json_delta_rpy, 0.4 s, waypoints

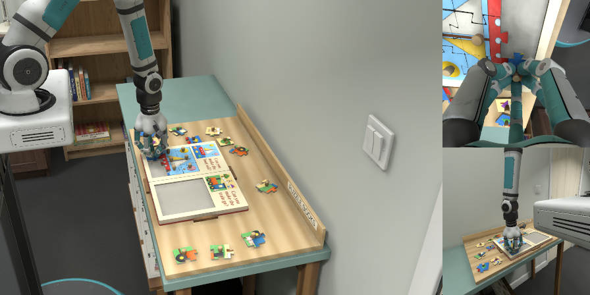R 391 152 51, 0 0 -100, -67 74 0, 16, tips 0 -15 146, 15 -5 146, 9 14 146, -10 14 146, -15 -4 146. Base. Camera 228 -1215 911, 24 82 -53, 96 -27 1

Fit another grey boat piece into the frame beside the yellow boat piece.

{"arm": {"position": {"x": 1.0, "y": 0.2, "z": 21.6}, "grip": 0.13, "thumb": {"thumb_x": 0.0, "thumb_y": -3.0, "thumb_z": 1.0}, "index": {"index_x": 2.0, "index_y": -1.0, "index_z": 1.0}, "middle": {"middle_x": 1.0, "middle_y": 1.0, "middle_z": 1.0}, "ring": {"ring_x": -1.0, "ring_y": 2.0, "ring_z": 1.0}, "little": {"little_x": -3.3, "little_y": -1.1, "little_z": 0.0}}}
